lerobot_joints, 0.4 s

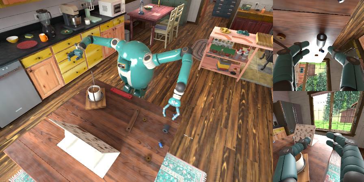R joints 54 81 -32 120 54 -13 128, 537 -163 1246, 73 68 1, 68 -73 2, 40, tips 0 -29 146, 12 28 147, -12 28 147. L joints 67 140 -99 110 -54 25 73, 255 665 1009, 56 16 -82, -28 96 -1, 48, tips 0 33 145, 12 -32 147, -12 -32 146. Torso joints 487. Base. Camera 944 973 1898, -53 -51 -67, -71 70 3
{"right_j1.pos": 53.7, "right_j2.pos": 81.0, "right_j3.pos": -32.5, "right_j4.pos": 120.2, "right_j5.pos": 53.9, "right_j6.pos": -13.0, "right_j7.pos": 128.4, "right_grip.pos": 31, "right_thumb_x.pos": 0.0, "right_thumb_y.pos": -28.8, "right_thumb_z.pos": 145.5, "right_index_x.pos": 11.5, "right_index_y.pos": 27.7, "right_index_z.pos": 146.6, "right_middle_x.pos": -11.5, "right_middle_y.pos": 28.1, "right_middle_z.pos": 146.8, "left_j1.pos": 67.3, "left_j2.pos": 140.1, "left_j3.pos": -98.7, "left_j4.pos": 110.3, "left_j5.pos": -54.2, "left_j6.pos": 24.6, "left_j7.pos": 72.8, "left_grip.pos": 38, "left_thumb_x.pos": 0.0, "left_thumb_y.pos": 33.0, "left_thumb_z.pos": 145.3, "left_index_x.pos": 11.5, "left_index_y.pos": -31.6, "left_index_z.pos": 146.6, "left_middle_x.pos": -11.5, "left_middle_y.pos": -31.7, "left_middle_z.pos": 146.3, "t1.pos": 487.1, "forward.pos": 0.0, "left.pos": 0.0, "turn_left.pos": 0.0}

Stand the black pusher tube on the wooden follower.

{"right_j1.pos": 53.7, "right_j2.pos": 81.0, "right_j3.pos": -32.5, "right_j4.pos": 120.2, "right_j5.pos": 53.9, "right_j6.pos": -13.0, "right_j7.pos": 128.5, "right_grip.pos": 32, "right_thumb_x.pos": 0.0, "right_thumb_y.pos": -29.0, "right_thumb_z.pos": 145.5, "right_index_x.pos": 11.5, "right_index_y.pos": 27.6, "right_index_z.pos": 146.5, "right_middle_x.pos": -11.5, "right_middle_y.pos": 28.2, "right_middle_z.pos": 146.8, "left_j1.pos": 66.8, "left_j2.pos": 139.7, "left_j3.pos": -99.2, "left_j4.pos": 110.2, "left_j5.pos": -54.1, "left_j6.pos": 23.4, "left_j7.pos": 73.3, "left_grip.pos": 38, "left_thumb_x.pos": 0.0, "left_thumb_y.pos": 33.0, "left_thumb_z.pos": 145.5, "left_index_x.pos": 11.5, "left_index_y.pos": -32.5, "left_index_z.pos": 146.2, "left_middle_x.pos": -11.5, "left_middle_y.pos": -31.8, "left_middle_z.pos": 146.6, "t1.pos": 487.3, "forward.pos": 0.1, "left.pos": -0.1, "turn_left.pos": 0.0}
